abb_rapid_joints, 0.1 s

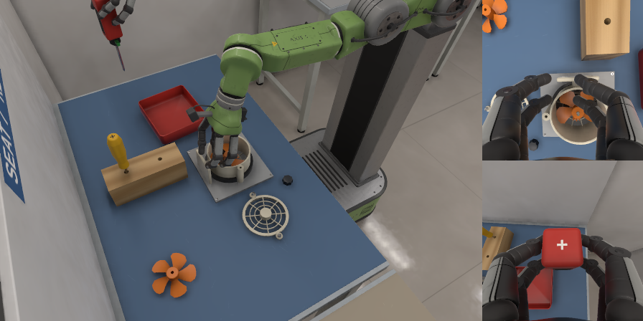R joints 4 7 60 56 35 -95 111, 723 -219 297, 70 6 -71, 8 -100 0, 35, tips 18 -26 146, 18 25 146, -18 25 146, -18 -26 146. L joints -6 -6 81 17 19 -85 117, 629 168 100, 35 6 -94, -6 -99 -9, 32, tips 18 24 147, 18 -24 147, -18 -24 147, -18 24 146. Torso joints 751. Base. Camera 819 655 747, -30 -54 -79, -88 48 1
T_ROB_R: MoveAbsJ [4.3,7.2,60.1,56.2,34.8,-94.6,110.6], vmax, fine, tool0;
T_ROB_R: g_MoveTo 35.0;
T_ROB_R: Set_thumb [18.4,-25.6,145.7];
T_ROB_R: Set_index [18.4,25.4,145.6];
T_ROB_R: Set_middle [-18.4,25.2,145.6];
T_ROB_R: Set_ring [-18.4,-25.9,145.8];
T_ROB_L: MoveAbsJ [-5.6,-6.1,81.5,16.7,19.1,-85.4,116.7], vmax, fine, tool0;
T_ROB_L: g_MoveTo 31.9;
T_ROB_L: Set_thumb [18.2,23.9,146.5];
T_ROB_L: Set_index [18.4,-24.0,146.6];
T_ROB_L: Set_middle [-18.4,-23.7,146.7];
T_ROB_L: Set_ring [-18.4,24.5,146.5];
Set_torso [751.1];
Set_base [0.0,0.0,0.0];

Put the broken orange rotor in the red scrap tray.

T_ROB_R: MoveAbsJ [4.2,7.6,59.9,56.0,34.7,-94.5,110.5], vmax, fine, tool0;
T_ROB_R: g_MoveTo 20.2;
T_ROB_R: Set_thumb [18.4,4.4,131.7];
T_ROB_R: Set_index [19.4,-16.6,123.6];
T_ROB_R: Set_middle [-17.4,-15.8,124.5];
T_ROB_R: Set_ring [-17.4,15.2,125.8];
T_ROB_L: MoveAbsJ [-10.0,-20.0,89.9,21.9,12.9,-82.2,137.0], vmax, fine, tool0;
T_ROB_L: g_MoveTo 31.6;
T_ROB_L: Set_thumb [18.2,24.3,146.6];
T_ROB_L: Set_index [18.4,-24.1,146.6];
T_ROB_L: Set_middle [-18.4,-23.2,146.5];
T_ROB_L: Set_ring [-18.4,25.0,146.5];
Set_base [0.0,0.2,0.0];
